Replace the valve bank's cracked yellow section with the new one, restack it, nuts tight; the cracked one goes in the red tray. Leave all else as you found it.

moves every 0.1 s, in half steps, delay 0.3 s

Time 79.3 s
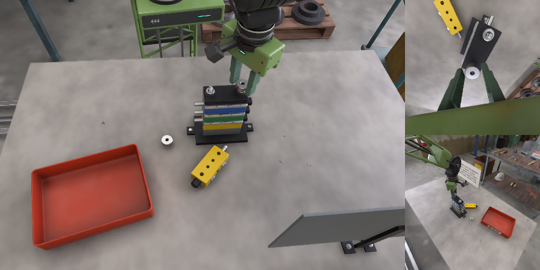C558 R529624356500600500439500579036e499504452

R500500500500582500500
R500500500500582500500
R500500500500582500500
R500500500500582500500
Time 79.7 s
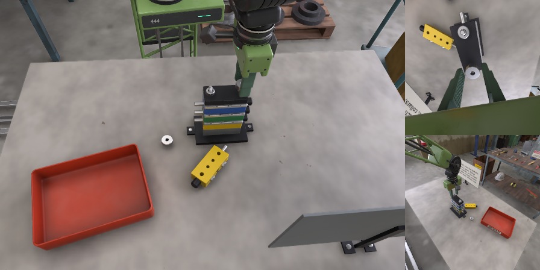C558 R529624356500600500495500600036e499504452

R500500500500582500500
R500500500500582500500
R500500500500582500500
R500500500500580500500
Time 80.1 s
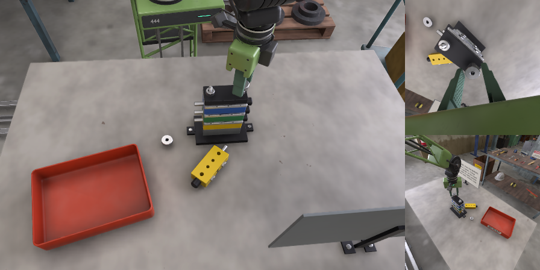C558 R529624356500600500554500584036e499504452

R500500500500580500500
R500500500500582500500
R500500500500582500500
R500500500500582500500
